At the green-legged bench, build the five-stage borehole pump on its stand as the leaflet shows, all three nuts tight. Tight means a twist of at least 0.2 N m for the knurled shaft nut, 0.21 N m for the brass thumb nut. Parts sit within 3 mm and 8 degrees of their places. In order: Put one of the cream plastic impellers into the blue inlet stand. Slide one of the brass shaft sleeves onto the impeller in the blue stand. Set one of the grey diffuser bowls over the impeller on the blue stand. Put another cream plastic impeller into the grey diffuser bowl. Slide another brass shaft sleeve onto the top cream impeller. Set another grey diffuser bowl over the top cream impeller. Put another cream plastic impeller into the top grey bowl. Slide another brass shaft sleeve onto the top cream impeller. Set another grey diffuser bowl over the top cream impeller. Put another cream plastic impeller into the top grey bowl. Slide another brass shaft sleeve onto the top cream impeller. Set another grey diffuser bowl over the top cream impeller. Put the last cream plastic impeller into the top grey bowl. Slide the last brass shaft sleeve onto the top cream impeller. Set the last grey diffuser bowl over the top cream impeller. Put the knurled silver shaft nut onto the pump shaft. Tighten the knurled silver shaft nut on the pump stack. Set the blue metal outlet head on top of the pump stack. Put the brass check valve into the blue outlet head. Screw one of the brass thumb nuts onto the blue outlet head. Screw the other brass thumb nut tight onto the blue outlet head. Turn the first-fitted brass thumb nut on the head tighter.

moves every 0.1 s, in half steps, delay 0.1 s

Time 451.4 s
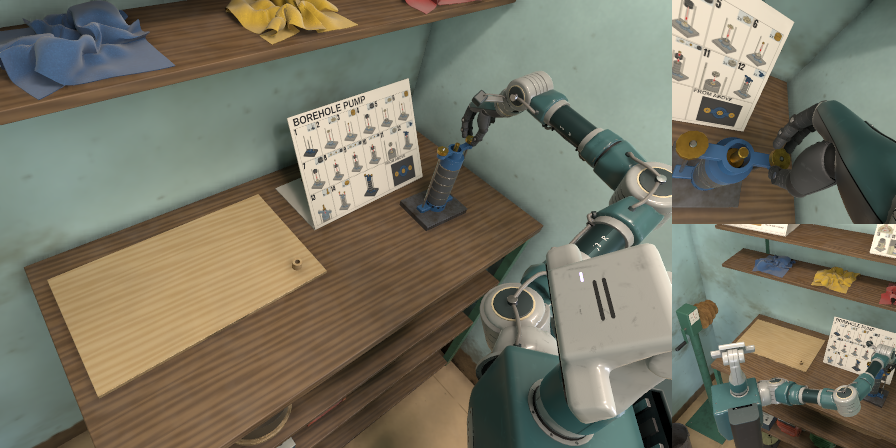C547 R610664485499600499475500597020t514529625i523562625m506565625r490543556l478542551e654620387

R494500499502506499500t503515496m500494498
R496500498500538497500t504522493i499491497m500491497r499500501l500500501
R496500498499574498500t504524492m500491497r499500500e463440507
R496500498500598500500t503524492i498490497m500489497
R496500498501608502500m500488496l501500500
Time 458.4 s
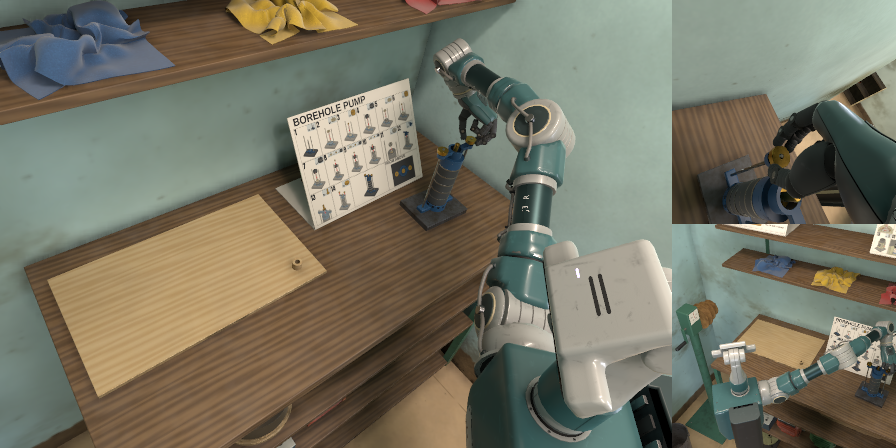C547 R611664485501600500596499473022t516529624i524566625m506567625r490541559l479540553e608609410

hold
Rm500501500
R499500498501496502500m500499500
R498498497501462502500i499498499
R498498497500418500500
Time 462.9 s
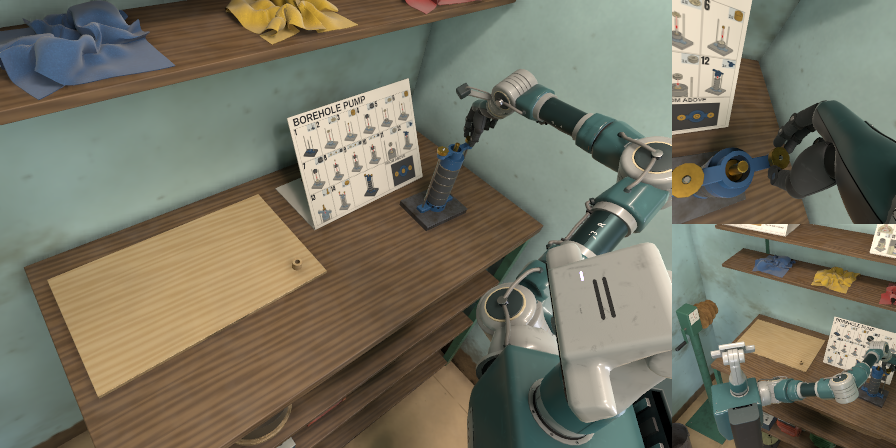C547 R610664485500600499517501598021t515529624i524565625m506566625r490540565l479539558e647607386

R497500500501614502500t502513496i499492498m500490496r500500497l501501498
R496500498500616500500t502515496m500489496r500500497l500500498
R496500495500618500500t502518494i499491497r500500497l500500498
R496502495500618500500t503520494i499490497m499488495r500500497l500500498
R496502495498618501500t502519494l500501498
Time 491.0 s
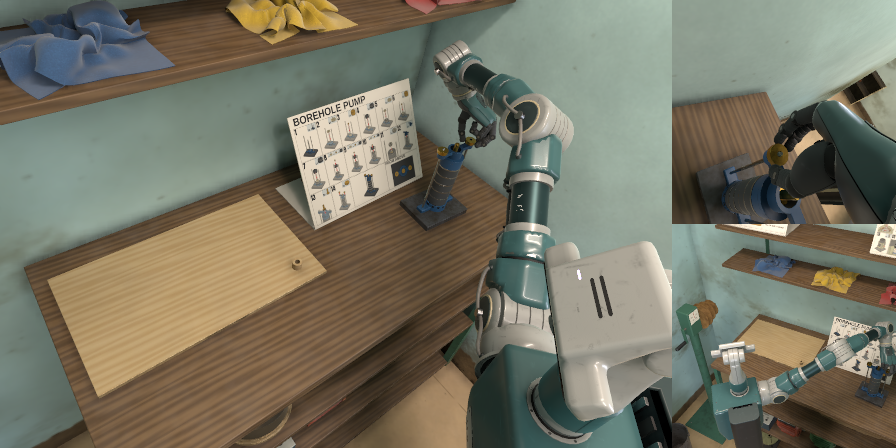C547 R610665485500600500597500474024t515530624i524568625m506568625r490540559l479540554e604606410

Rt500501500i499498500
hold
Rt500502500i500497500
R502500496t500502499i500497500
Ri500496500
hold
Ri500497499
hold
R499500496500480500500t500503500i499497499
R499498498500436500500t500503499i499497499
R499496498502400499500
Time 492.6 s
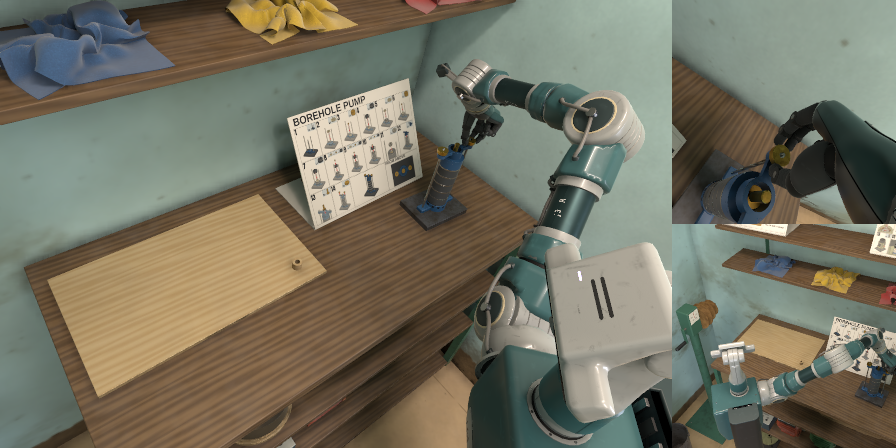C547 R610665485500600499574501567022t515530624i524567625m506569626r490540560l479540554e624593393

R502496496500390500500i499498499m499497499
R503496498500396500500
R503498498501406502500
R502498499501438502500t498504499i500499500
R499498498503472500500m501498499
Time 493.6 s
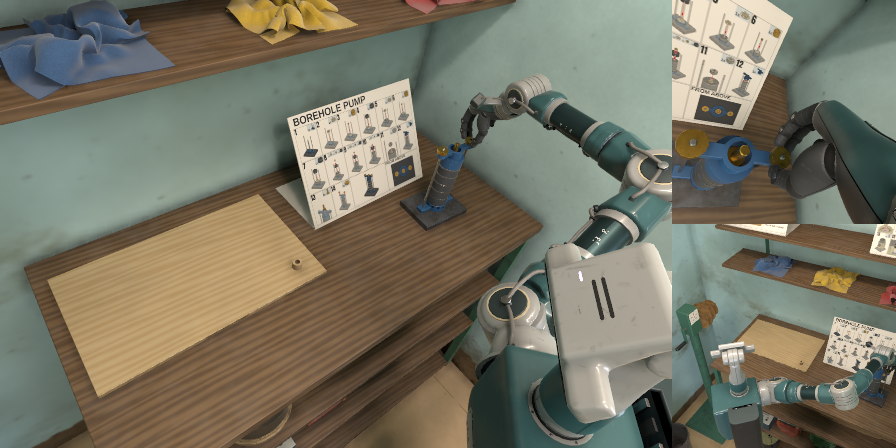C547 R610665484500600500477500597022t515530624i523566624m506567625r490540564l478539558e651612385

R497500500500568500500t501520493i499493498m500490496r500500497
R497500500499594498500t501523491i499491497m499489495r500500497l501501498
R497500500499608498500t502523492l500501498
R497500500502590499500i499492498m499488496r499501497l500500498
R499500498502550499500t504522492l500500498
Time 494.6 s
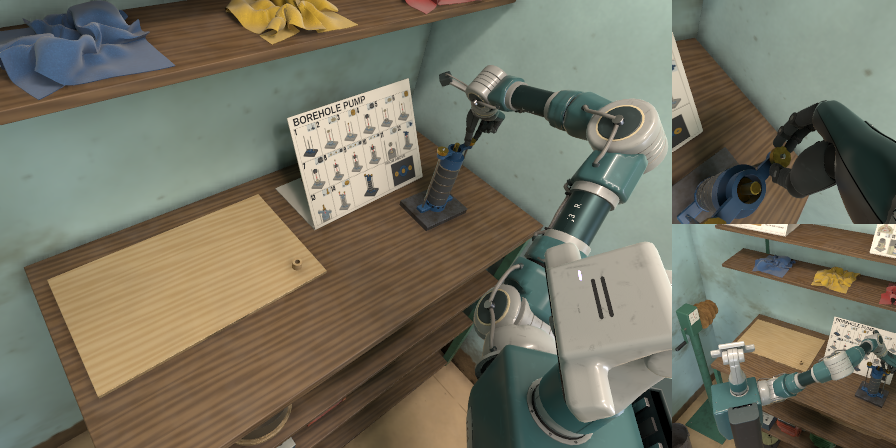C547 R610665485500600499557501582020t514531623i524564624m506567625r490542557l479541552e630594390

Rt499499500i500501500m500502500
Ri500501500
hold
hold
Rm500499500
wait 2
R500498497500464500500m500499500
R500498497500426500500
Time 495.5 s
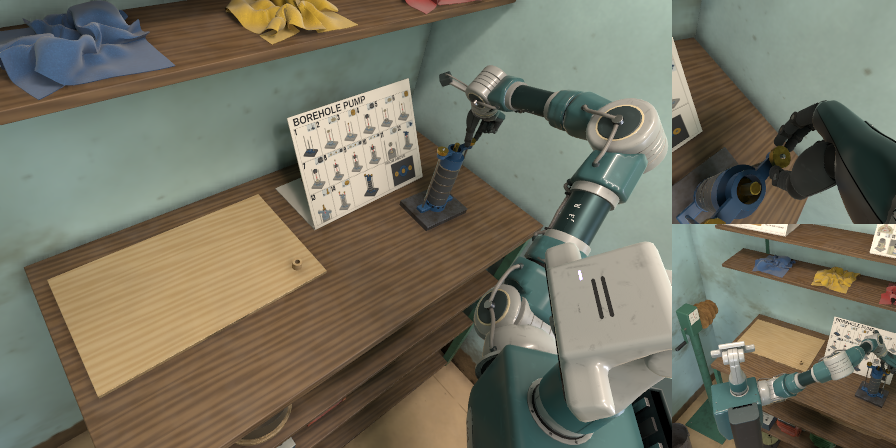C547 R610665485500600499556500583024t513529624i524566625m506569625r490542558l478541553e630594390

R504496495501408502500
R505498496501412502500i500498500
R502498499503444500500
R497500500502476499500
hold
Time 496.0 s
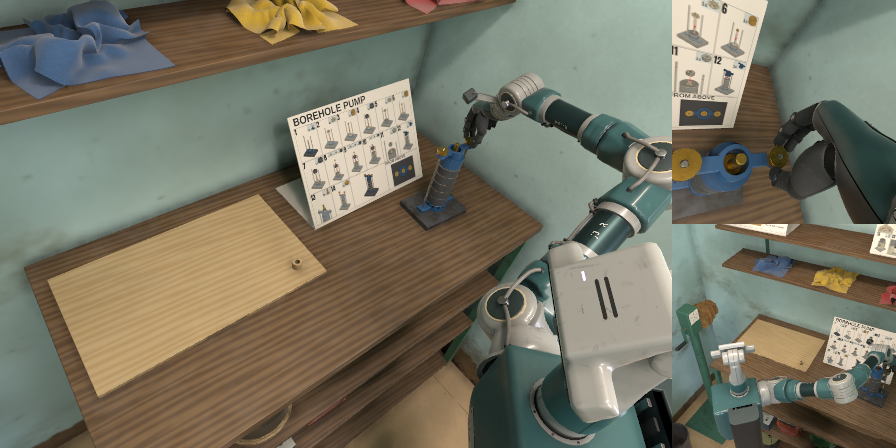C547 R611665485500600500496500600024t513528624i524566625m506568625r490542558l478541553e647606385

Rt502499500i500502500m500498500r500499508l501498507
Rm500495500
hold
Rm501500500
Rt501510498i499496499m500496498r500500499l500501499
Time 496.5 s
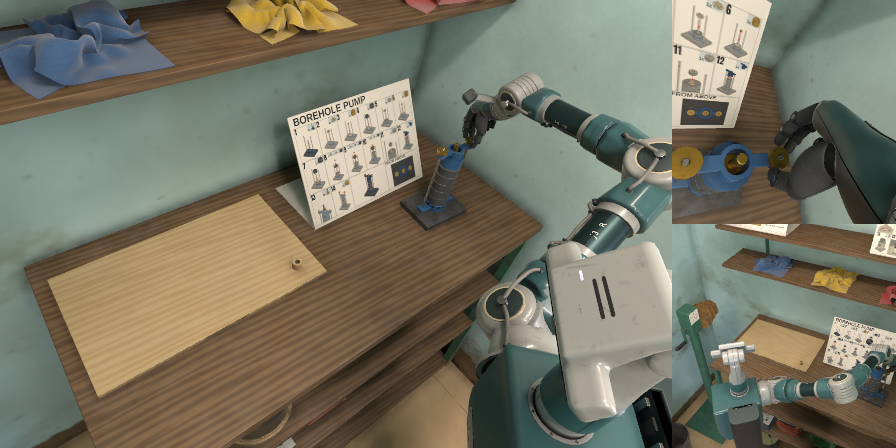C547 R611665485500600500495500600025t515526624i524568625m506565626r490541566l479539560e648606385

Rt502517496i499493499m500493497r500500497l500500497
R498498497500506500500
R496498498500536500500t501516496i499494499m500491497r500500497l501500497e470476509
R494500499500568500500t501519494i499492498m500490496r500500497
R494500499500586500500t502522492i499490497m499488495l501501498
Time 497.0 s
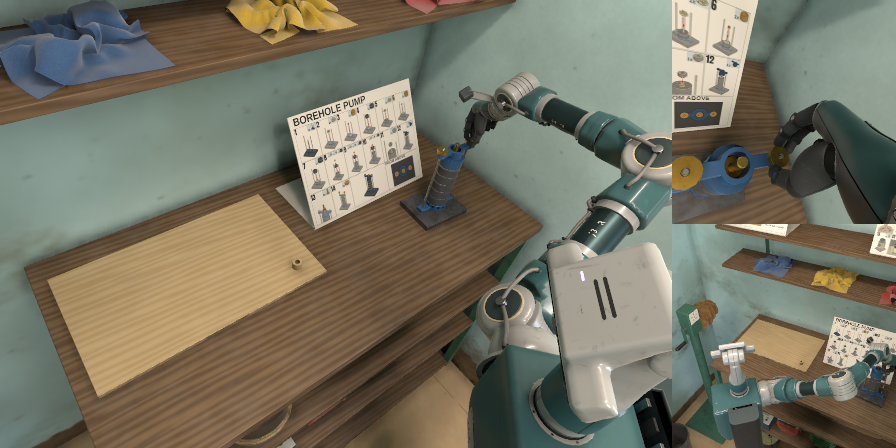C547 R611665484500600500511500599020t514530624i523565625m506565625r490541562l479539556e646604385

R496500498500584500500t506524491m499487494r500500497l500500498
R499500498500556500500t508527489i498489496m499485493l500500498
R499500498500526500500t509529488i498487496m499483493r499500497l500500498
R499500498500508500500t510531486i497487495m499482492l500501498
R499500498500504500500t508524491i498490496m500486494
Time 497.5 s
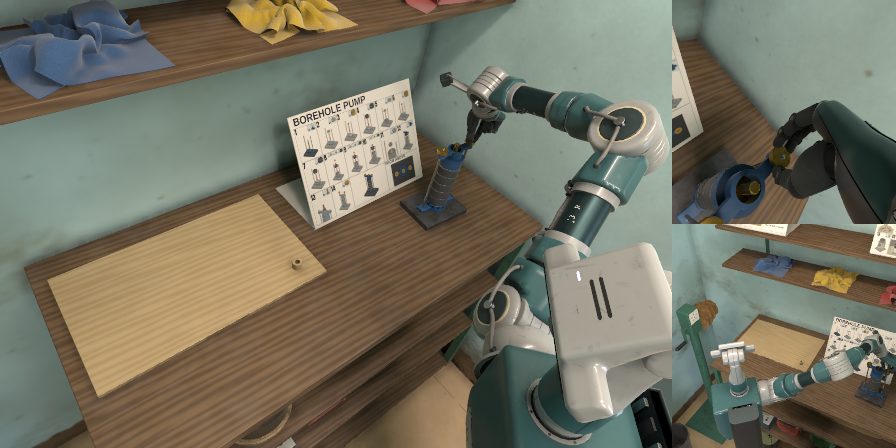C547 R610665485500600500556500583018t510531623i524563624m506565625r490540559l479540553e630594390

Rt503508498i499497499m501496498r500500501l500500501
Rt500499500i500501500m501501500
Rt500499500m500502500r501500501
Rt500499500i500502500m500502500
hold
R499498496t501500500
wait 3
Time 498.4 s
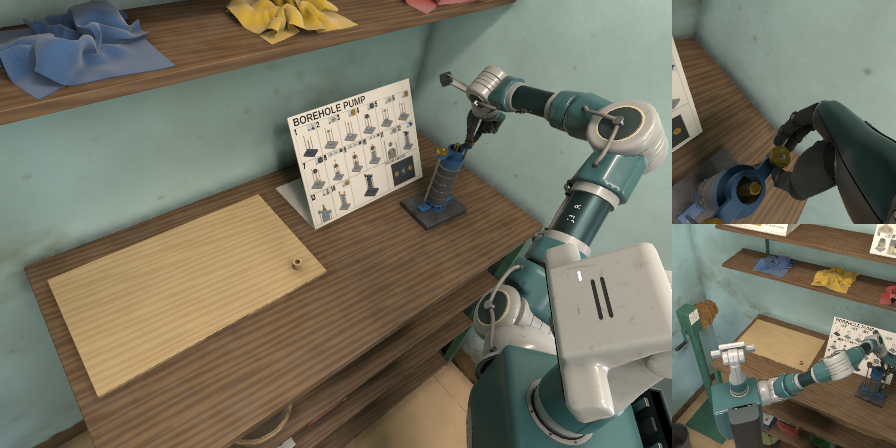C547 R610665485500600500557500582024t510528623i524566624m506568625r491540559l479540554e630594390

R500498497500456500500
R500498497500412500500
R504496495500396500500
R504498495500402500500i500499500
R500500497500422500500i500498500
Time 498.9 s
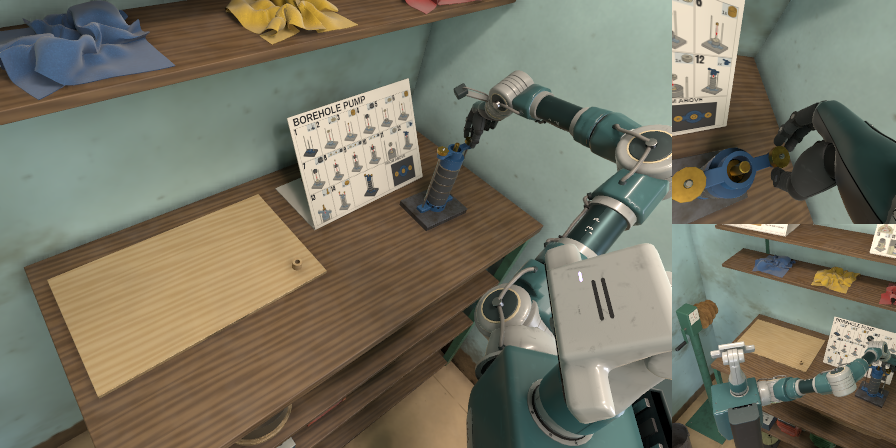C547 R611665484500600499505501600024t511528623i524567624m506569625r491540559l479540554e643601386

R496500498503456500500m500499500
hold
Ri500498500
Rt504498501i499502501m500496501r499500507l500499506
R499500498t504499501m501500500
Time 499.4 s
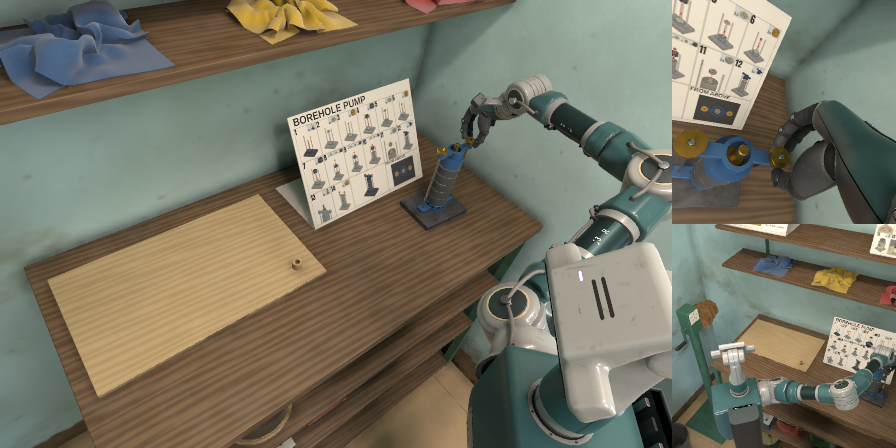C547 R610665484500600500478500597024t511528624i524566625m506568625r491540559l479540554e651612385

Rt505511498i499496499m500495498r499500505l500500504
Rt504524492i499489496m500490495r500501498l500501498
Rt504528490i499486496m499487495r500500497l501501497
Rt502522492i499490497m500489496r500500497
R496498498500516500500t502523492i498488497m500489496r500500497l501501498
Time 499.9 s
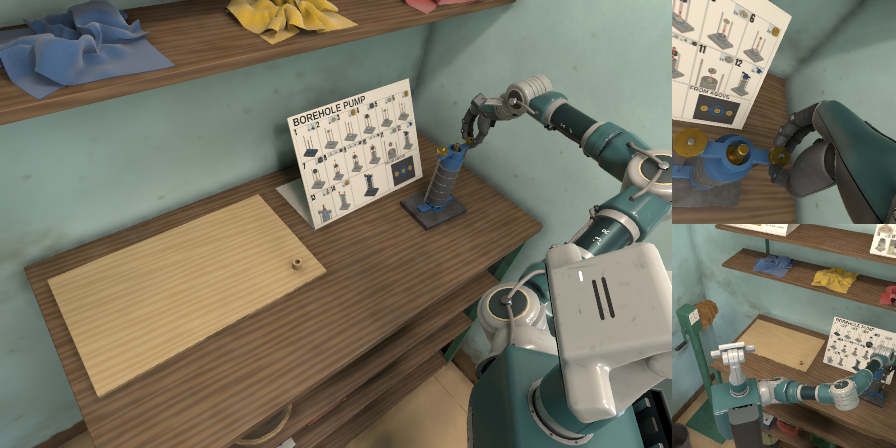C547 R611665484500600500478500598019t515531624i524565625m506565624r490541563l479540556e651612385

R496498498500552500500t502524491l500500498
R494498499499582498500t502525491m499488496r500500497l500500498e428422513
R494498499499600498500t504525490m499488495r500501497l500500498
R497500500500604500500t508528489i498487496m499485494l500501498
R499500498501572502500t511531487i497486495m499483493r500501498l500501498
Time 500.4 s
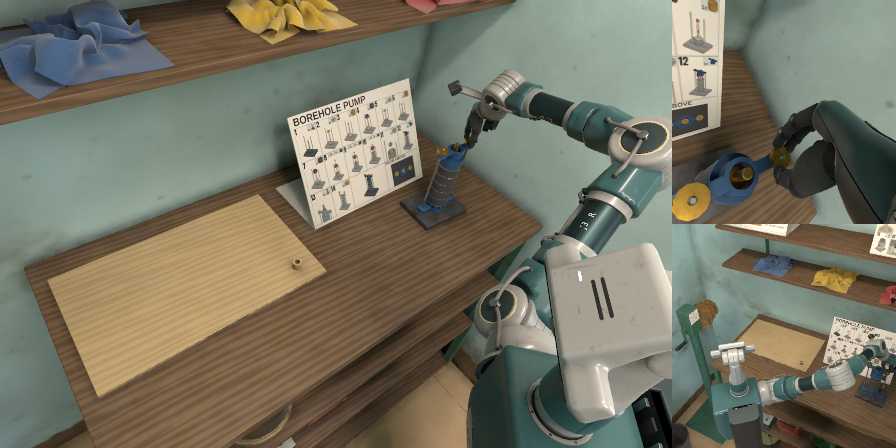C547 R610665484500600499535501594018t509531623i524563625m506566625r490541559l479540553e639598387

R500500497501532502500t512532486m499483492r500501498l500501498
R502500496500510500500t514532486m499482492
Rt511525491i498490497m500487495
Rt503509498i499496499m500495499r500500501l500500501
Rt499500500i501500500m500501500
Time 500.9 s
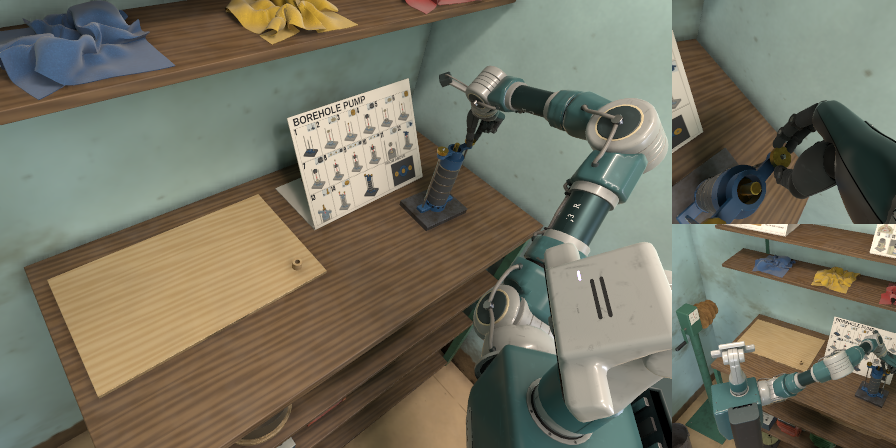C547 R610665485500600500557500582018t508531623i524563625m506566625r490542557l478541551e629593390

Rt499499500i500501500m500501500
Rt500498500i500502500m500502500
Rt500498500i499502500m500502500
Rt500498500m500502500
Rm500501500
Ri500500499m500498500
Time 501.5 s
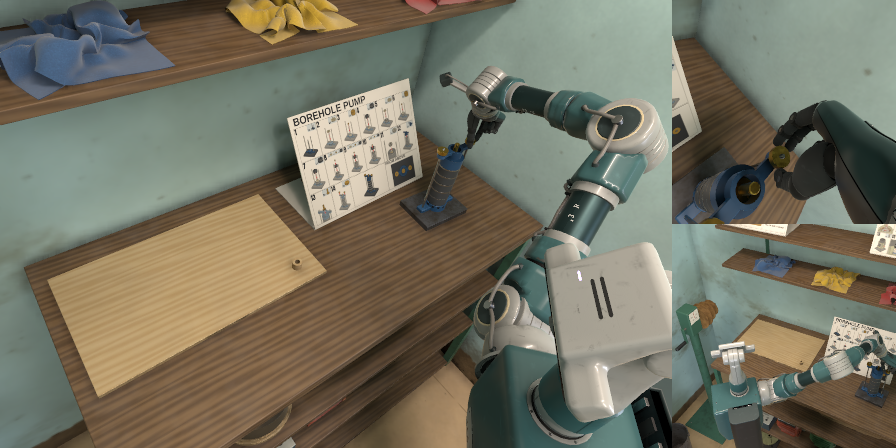C547 R611666485500600500557500582025t507528623i524566625m505570625r490542558l478541552e630593390

R498498497
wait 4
Ri499499500
R496496498
hold
Ri500498500
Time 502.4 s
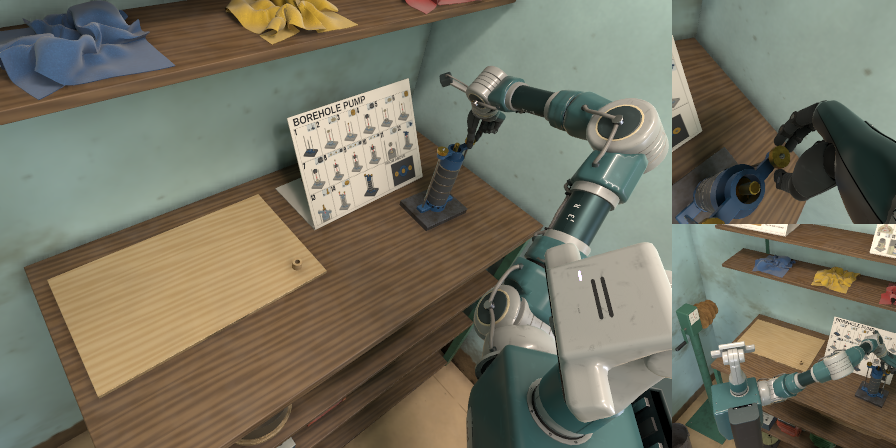C547 R610665485500600500557500582025t507528623i524567625m505568625r490542558l478541552e629593390

hold
hold
R500498497500456500500
R500498497500414500500m500499499
R504498495501396502500
R502500496501402502500
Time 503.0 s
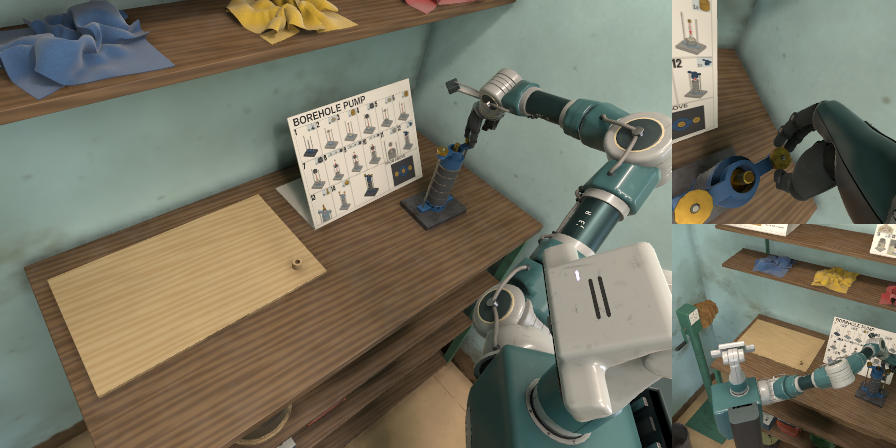C547 R610665484500600499522501597024t507528623i524565625m505568625r490542558l478541552e637597387

R500500497500422500500i501500500
R498500497502456499500
hold
Rt501499500r500499500
Rt508504501i499497501m501497501r500498509l501498507
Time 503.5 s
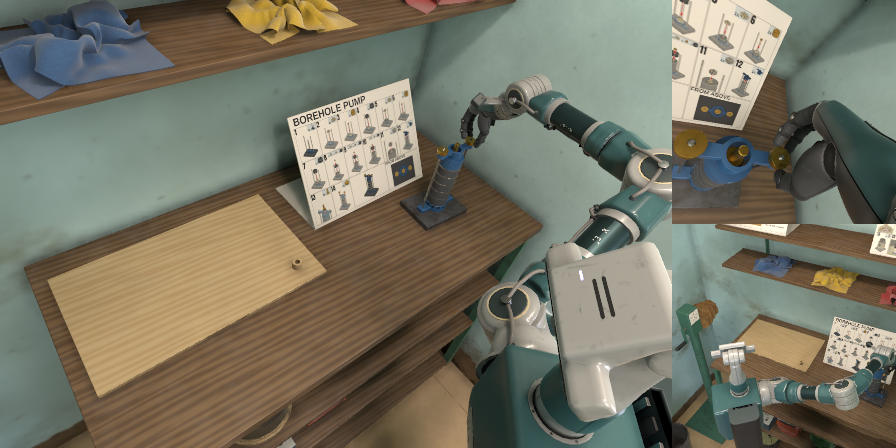C547 R610665484500600500477500597024t507527623i525566625m505567625r490542558l478541552e651611385

Rm501501501
Ri499496500
Rt502510497i499495498m500495498r500501501
Rt502521493i498490496m499489496r500500497l500500498
Rt501517494i498492497m500491497
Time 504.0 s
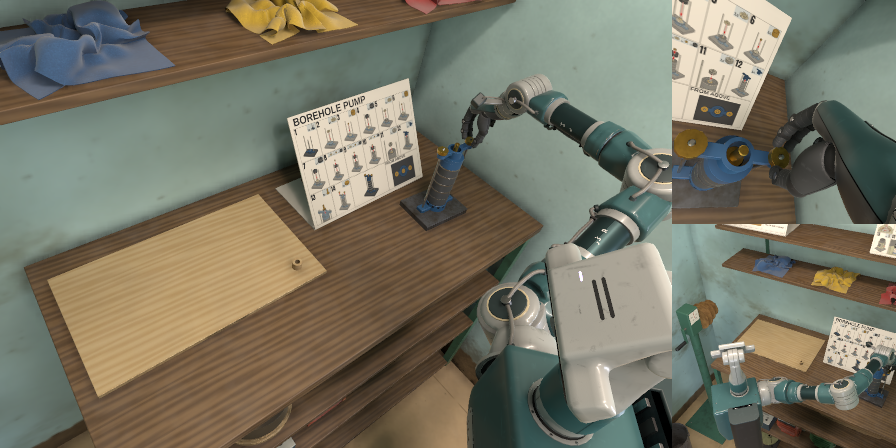C547 R610665484500600500478500597021t513529624i524564625m506567625r490540566l479539559e651611385

R497498500499518498500t501519494i498491497m500492497r500500497l501500497
R497498500499552498500t502522492i498489496m500491496r500500497l501501498
R496498498500582500500t502524491m499490496r500500497l501501498e429424512
R496498498500600500500t505527490i498488496m499488495r500500497l500500498
R499500498500604500500t509529489i498487496m499485494r500500497l500500498
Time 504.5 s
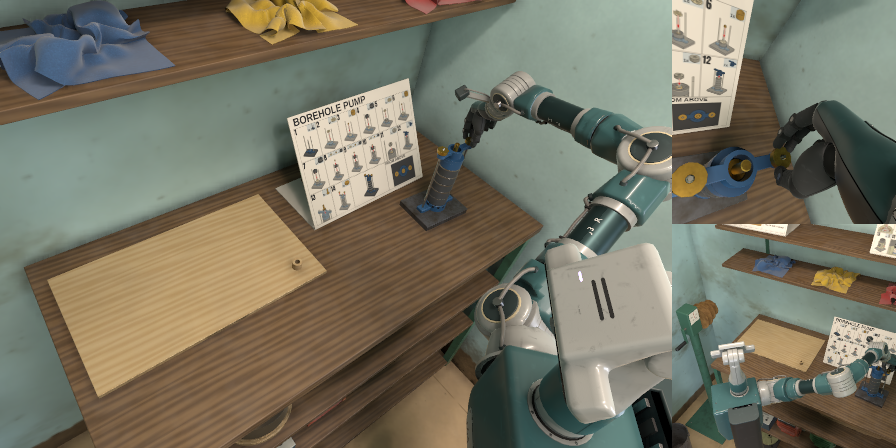C547 R610665484500600499517501599018t506532623i524562624m506567625r491540561l479540555e643602385

R502500499502572499500t513531487i498486495m499481492l500500498
R502498496500534500500r500501497l500501498
Rt516531487i497489496l500501498
R502498496500504500500t513523492i497492497m500486494r500501499
Rt504507499i498497499m501495499r500500501l500500501
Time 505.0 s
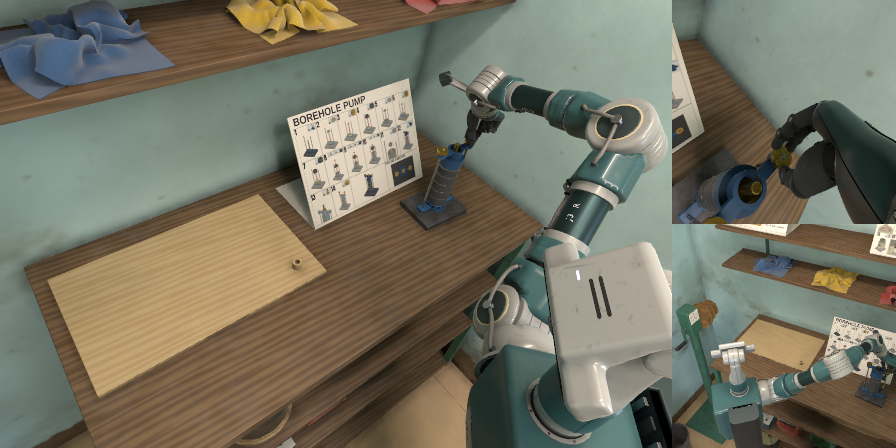C547 R610665485500600499556501583015t503534622i525560624m505567625r491541557l479541552e629593390

R502498496500502500500t500499500i500500499m501501500
Rt500498500m500501500r500499501
Rt500498500i500501500m500502500l500499500
Rt500497500i499502500m500502500
Rm500502500
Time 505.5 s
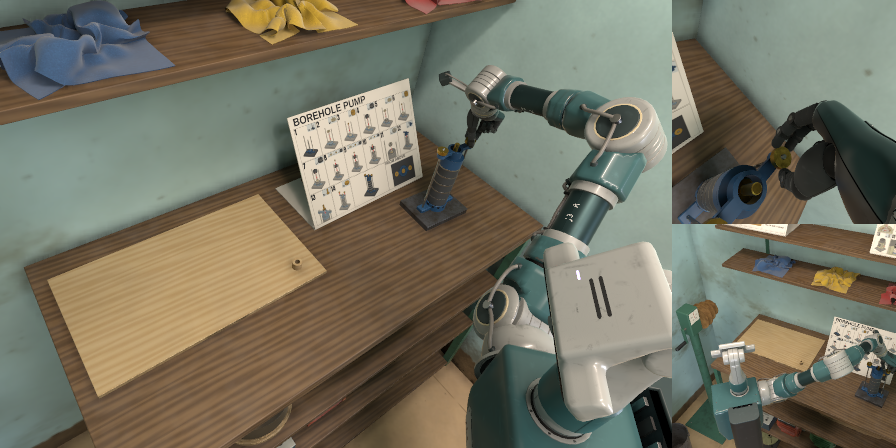C547 R610665485500600500557500582020t502531622i526563624m505570625r491540558l478540553e629593390

Rm500501500
Rm500499500
Rm500497500
hold
hold
R499498498500456500500
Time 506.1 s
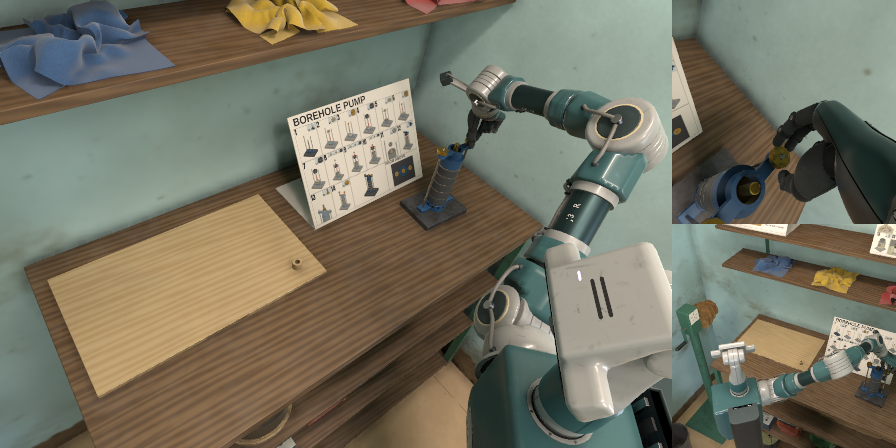C547 R610665485500600500557500582023t502529622i525565624m506569625r491540558l478540553e629593390

R500498497500412500500i499498499
R504498495500396500500
R504500495500402500500i500499500
R500500497503422500500i500499500
R496500498503456500500
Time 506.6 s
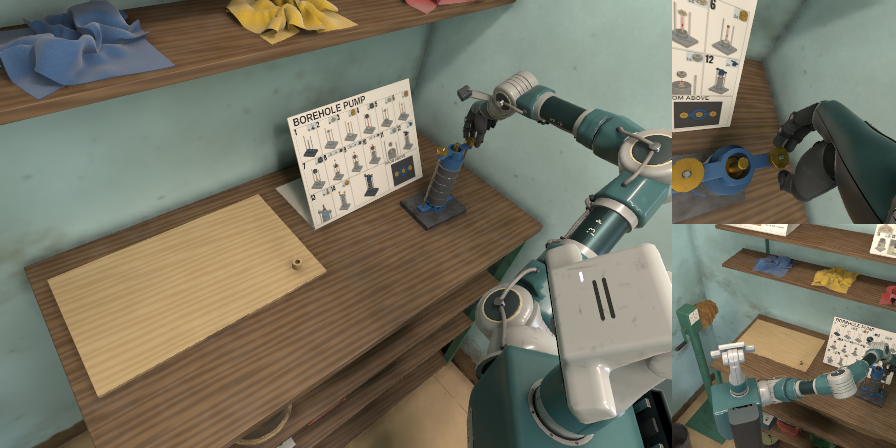C547 R611665484500600499497501600023t502529622i525565624m506568625r491540558l478540553e646605385

Ri500498500
hold
Rt513503502i499504501m501495500r499500508l501499507
hold
Rt511500502m501495500
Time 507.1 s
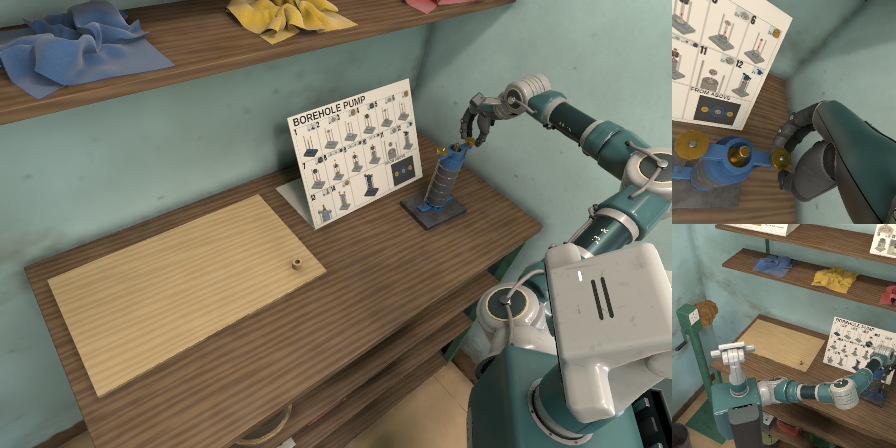C547 R610665484500600500478500597022t504529623i525564624m506567626r491540560l479540554e651611385

Rt503511497i499494499m500495497r500501501l500500501
Rt502525492i498487497m499489495r500500497l500500498
Rt503536484i498482494m499484492
R496498498500516500500t504534485r500500497l501500497
R496498498500552500500t504531487i498486495r500500497
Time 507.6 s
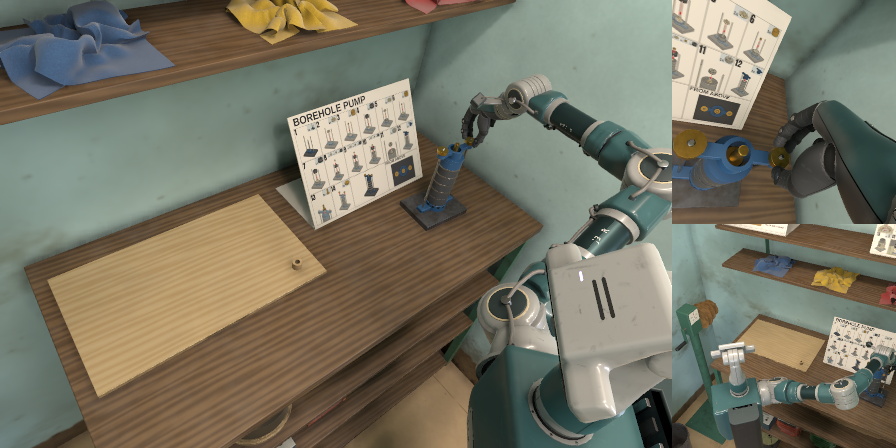C547 R610665484500600500478500598019t510530624i524564625m506565625r490540564l479539558e651611385

R496498498499582498500t505534485i497485495m499482492l501501497
R494498499500600500500t506530487i497487496m499484493r500500497e404422525
R496498498500602500500t509529488l500500498
R498500497500572500500t515528489i497487496m498481492r500501497l500500498
R498504494500534500500t517520492m498483492l500500498
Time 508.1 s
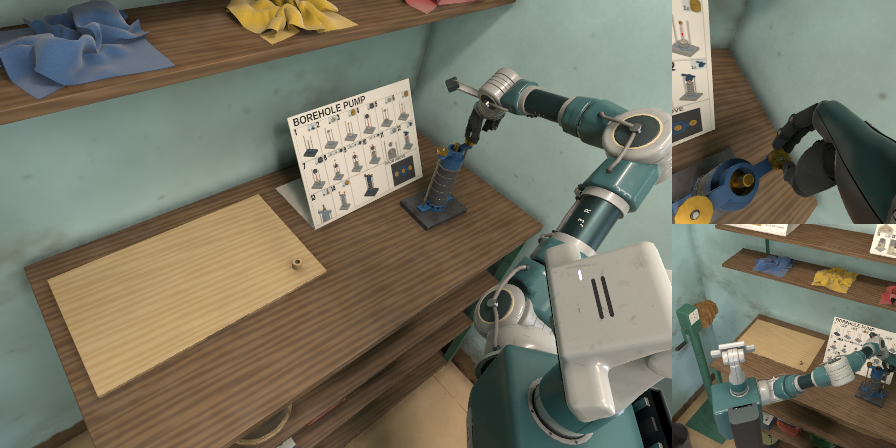C547 R610665485500600500543500590006t501542619i524561624m508565625r490540560l479540554e633594388

R500502493t518520493i498488496m498482493r500501498l500501498
R500502493498504501500t516519493
Rt515511497i498494498m498487495r500500501l500500501
Rt513497503i499504501m499497498r500498503l501498503
Rt511486505i500510502m499503500r500500505l500499505
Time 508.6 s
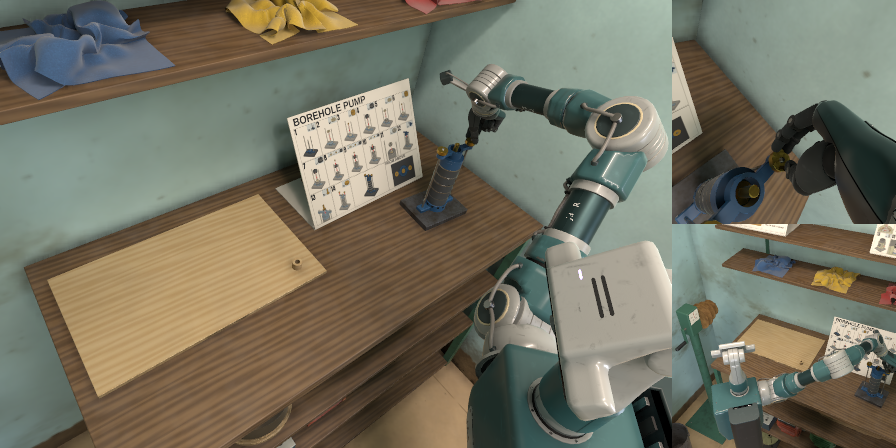C547 R610665485500600500557500582003t499542619i524557624m508564625r490541557l479540552e629593390

Rt512483506i500510502m499504500r500500505
Rt511481505i500508501m499505501r500500504l500500503
Rt513481504i500503500
Rt516482503m500501500r500500502l500500502
Rt508495501i500499500l500500502
